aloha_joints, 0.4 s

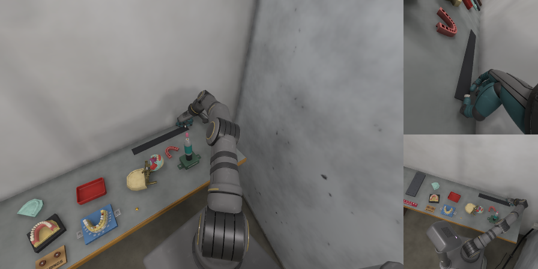R joints 46 74 27 42 15 61 -110, 587 -252 8, 19 -11 -98, 51 86 0, 8, tips 14 24 90, 15 54 92, 5 36 62. Torso joints 537. Base. Head -39 48. Camera 2 108 688, 52 -43 -74, -63 -78 0
[0.808, 1.289, 0.465, 0.739, 0.256, 1.064, -1.920, 0.10, 0.014, 0.024, 0.090, 0.015, 0.054, 0.092, 0.005, 0.036, 0.062, 0.537, 0.000, 0.000, 0.000, -0.682, 0.830]

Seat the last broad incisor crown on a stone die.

[0.805, 1.303, 0.464, 0.726, 0.255, 1.065, -1.925, 0.10, 0.014, 0.024, 0.090, 0.015, 0.054, 0.092, 0.005, 0.036, 0.062, 0.537, 0.000, 0.000, 0.000, -0.681, 0.830]
